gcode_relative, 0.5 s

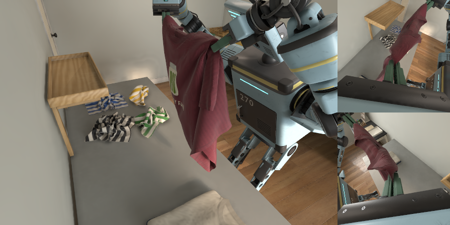R 491 -219 1443, 33 69 -64, 90 -43 0, 3. L 490 122 1447, 23 -73 -64, -95 -30 1, 4. Base. Camera 870 584 1611, -36 -75 -56, -90 44 0

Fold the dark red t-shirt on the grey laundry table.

T1 G91 G1 X0.0 Y0.0 Z0.0 A0.0 B0.0 C0.0 S0.6
T2 G91 G1 X-1.1 Y15.8 Z0.1 A0.0 B0.0 C-2.6 S6.2
